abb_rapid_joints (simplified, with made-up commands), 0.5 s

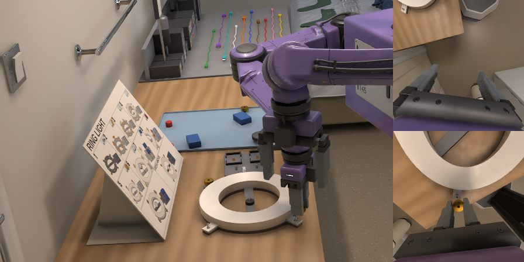R joints 86 6 83 98 -64 -101 -12, 372 87 53, 0 0 -100, -69 -73 0, 25. L joints 152 57 40 102 84 111 -139, 472 328 281, 0 0 -100, -72 69 0, 94. Torso joints 651. Base. Camera 855 1316 868, -19 -89 -41, -96 26 -12
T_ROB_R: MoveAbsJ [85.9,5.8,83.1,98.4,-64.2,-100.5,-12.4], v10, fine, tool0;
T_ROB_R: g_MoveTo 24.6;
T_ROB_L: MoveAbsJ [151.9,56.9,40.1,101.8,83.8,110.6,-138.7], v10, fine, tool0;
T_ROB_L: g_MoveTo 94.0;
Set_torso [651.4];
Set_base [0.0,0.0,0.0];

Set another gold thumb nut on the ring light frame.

T_ROB_R: MoveAbsJ [85.9,6.8,83.1,98.3,-64.4,-100.4,-13.7], v10, fine, tool0;
T_ROB_R: g_MoveTo 15.7;
Set_base [0.1,0.0,0.0];
